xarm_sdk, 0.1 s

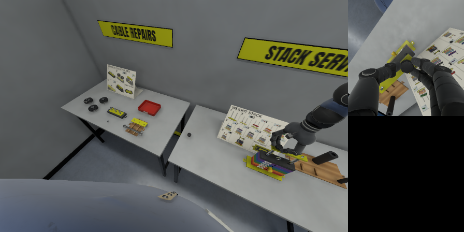R 646 -370 288, 0 0 -100, 77 64 0, 22, tips 0 -23 176, 15 21 178, -15 22 178. Base. Camera 127 25 881, 59 29 -75, 43 -90 -1
arm.set_servo_cartesian([645.8, -369.8, 287.7, -179.9, -0.3, 129.4])
arm.set_gripper_position(121)
arm.move_thumb(0.0, -22.6, 176.3)
arm.move_index(15.2, 21.3, 178.1)
arm.move_middle(-15.2, 21.9, 178.0)
base.move(0.0, 0.0, 0.0)

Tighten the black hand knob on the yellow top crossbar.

arm.set_servo_cartesian([646.0, -368.6, 288.1, -179.9, -0.3, 105.9])
arm.set_gripper_position(38)
arm.move_thumb(0.0, -2.6, 168.3)
arm.move_index(15.2, 6.0, 173.0)
arm.move_middle(-15.2, 5.5, 171.9)
